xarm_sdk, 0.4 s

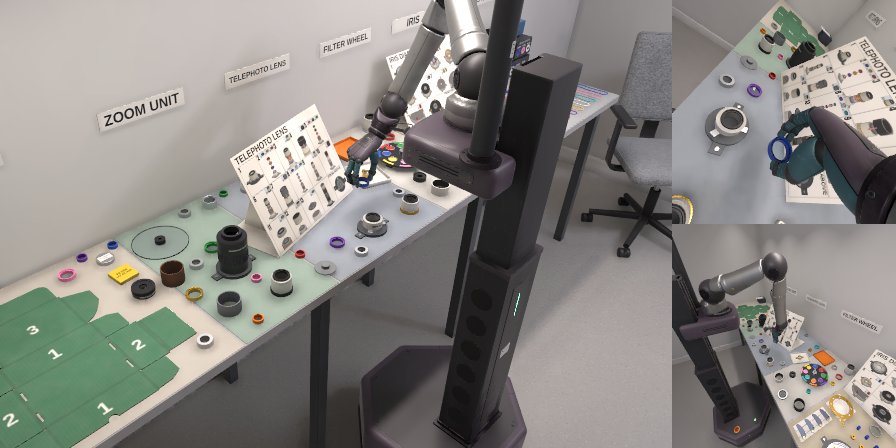R 392 -1 111, 0 0 -100, 17 99 0, 37, tips 15 21 124, 24 72 126, 6 73 125, -10 42 56, -22 41 51. Base. Camera -632 1229 1056, 55 -61 -57, -72 -69 3
arm.set_servo_cartesian([392.1, -1.4, 110.5, 179.8, -0.2, 170.2])
arm.set_gripper_position(327)
arm.move_thumb(15.3, 21.0, 124.1)
arm.move_index(23.5, 72.3, 125.5)
arm.move_middle(5.9, 73.4, 125.2)
arm.move_ring(-10.4, 42.4, 56.0)
arm.move_little(-21.9, 41.2, 50.8)
base.move(0.0, 0.0, 0.0)

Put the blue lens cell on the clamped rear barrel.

arm.set_servo_cartesian([391.7, -0.4, 110.7, 179.8, -0.2, 170.2])
arm.set_gripper_position(195)
arm.move_thumb(16.1, 34.2, 121.5)
arm.move_index(22.6, 65.3, 123.8)
arm.move_middle(6.0, 65.9, 123.0)
arm.move_ring(-10.7, 42.6, 55.8)
arm.move_little(-21.2, 40.4, 51.5)
base.move(-75.2, 44.7, 0.4)
